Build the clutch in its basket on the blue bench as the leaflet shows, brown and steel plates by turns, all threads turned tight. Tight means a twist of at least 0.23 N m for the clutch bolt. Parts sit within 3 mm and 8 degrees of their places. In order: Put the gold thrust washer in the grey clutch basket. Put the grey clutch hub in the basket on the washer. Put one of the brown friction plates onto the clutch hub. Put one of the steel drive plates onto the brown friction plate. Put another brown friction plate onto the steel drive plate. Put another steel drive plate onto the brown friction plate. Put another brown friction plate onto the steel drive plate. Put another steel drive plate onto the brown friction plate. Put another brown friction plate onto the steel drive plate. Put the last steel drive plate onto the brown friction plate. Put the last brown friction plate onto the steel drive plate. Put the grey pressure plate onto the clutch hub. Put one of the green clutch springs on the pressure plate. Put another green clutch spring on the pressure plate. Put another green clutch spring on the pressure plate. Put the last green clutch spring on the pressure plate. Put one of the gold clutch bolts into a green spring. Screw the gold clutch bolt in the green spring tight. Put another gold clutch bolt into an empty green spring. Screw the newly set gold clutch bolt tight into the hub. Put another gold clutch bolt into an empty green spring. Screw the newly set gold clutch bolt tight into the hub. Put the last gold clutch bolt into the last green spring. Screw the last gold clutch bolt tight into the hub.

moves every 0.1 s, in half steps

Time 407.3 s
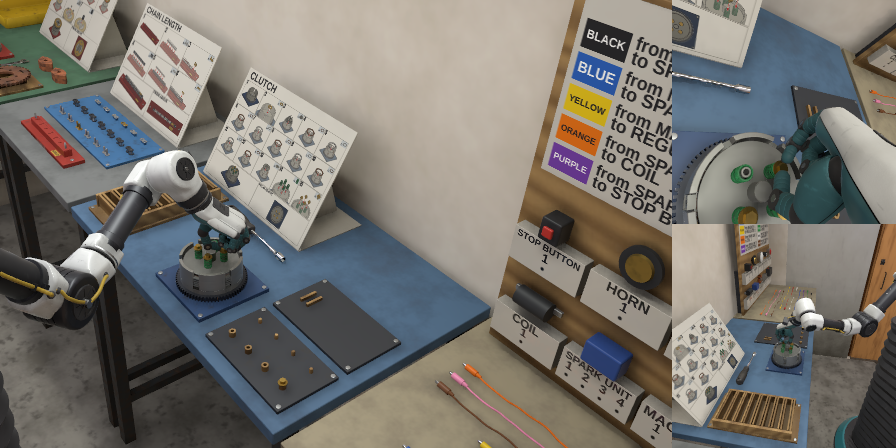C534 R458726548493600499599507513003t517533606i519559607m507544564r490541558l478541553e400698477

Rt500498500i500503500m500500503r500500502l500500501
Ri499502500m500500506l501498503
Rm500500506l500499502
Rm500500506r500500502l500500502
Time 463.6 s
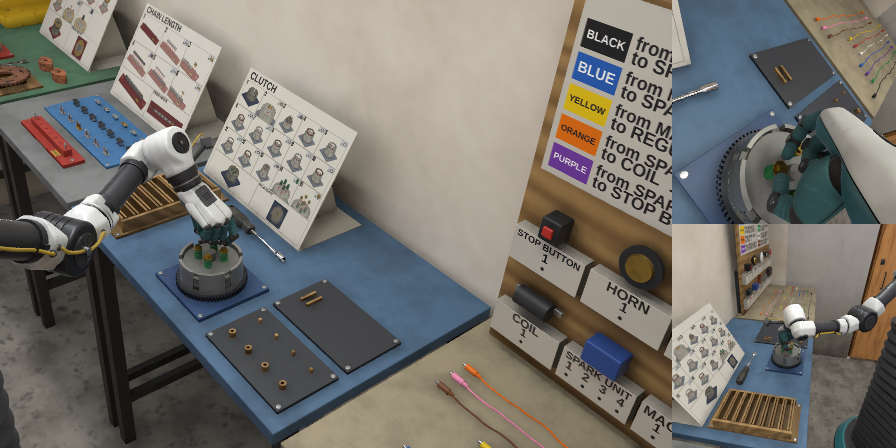C534 R451725555493600504588507453007t518532607i519563608m506544568r490541559l478540554e397684493

Ri499499500m500500506l500500502
Ri499500500m500499505r500499504l500500502
R498496499500498500500r500500502
R498496499498472499500r500500502l501500502
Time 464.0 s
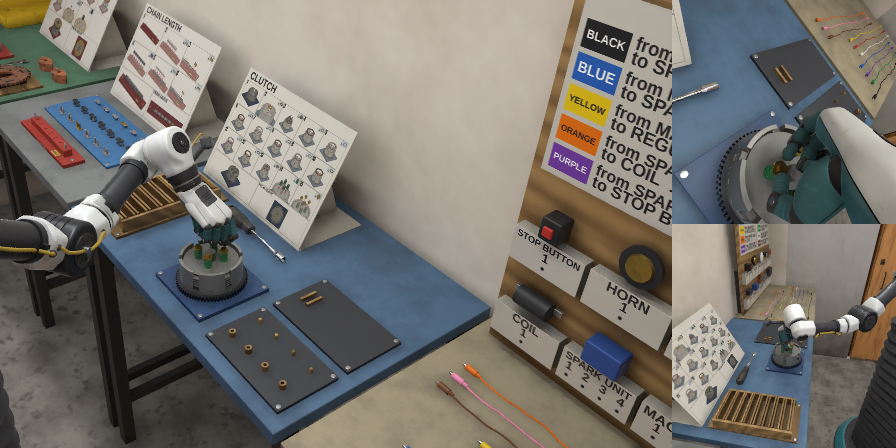C534 R451725555493600503589508455006t518532607i518562608m506543574r490540564l478539557e397684493

R500496500498440499500m500500501r500500502
R498498499500412500500l500500502
R501496498500396500500
R501496498500390500500
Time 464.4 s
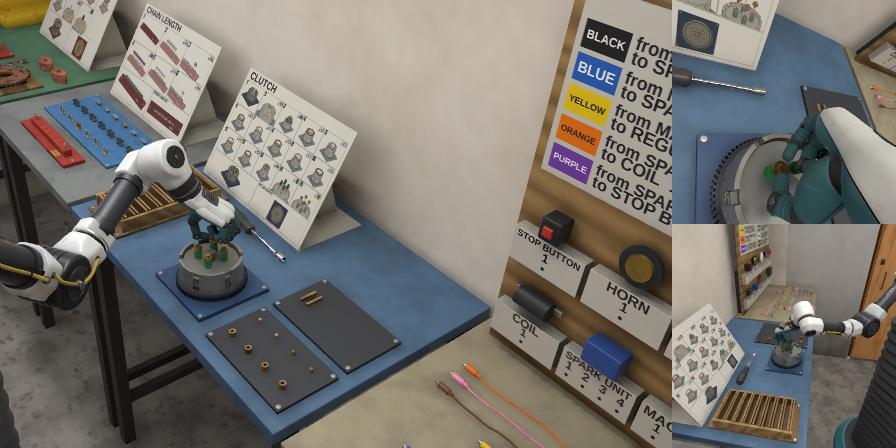C534 R452725555493600498598507518006t518532607i518562608m506543574r490540566l478540559e396694483

R501496503500388500500l501500501
R501496503502386501500
R498496503502386501500
R496496502502386501500
